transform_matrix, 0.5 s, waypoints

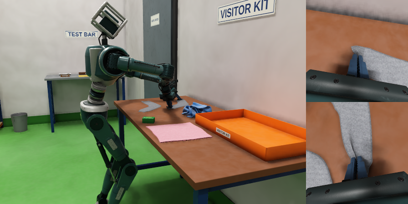R 497 1 17, 35 26 -90, 60 -80 -1, 5. L 692 251 17, 65 -10 -75, -15 -99 0, 3. Base. Camera -239 -1733 434, 32 93 -20, 94 -33 -1
right matrix: 0.724 0.597 0.346 0.497 0.536 -0.802 0.263 0.001 0.435 -0.005 -0.900 0.017; gripper: 0.005
left matrix: 0.744 -0.152 0.651 0.692 -0.112 -0.988 -0.103 0.251 0.659 0.003 -0.752 0.017; gripper: 0.003
base: 0.000 0.000 0.000

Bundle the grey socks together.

right matrix: 0.732 0.590 0.340 0.492 0.528 -0.807 0.263 0.002 0.430 -0.013 -0.903 0.028; gripper: 0.000
left matrix: 0.755 -0.143 0.639 0.686 -0.110 -0.990 -0.092 0.254 0.646 -0.001 -0.763 0.025; gripper: 0.000
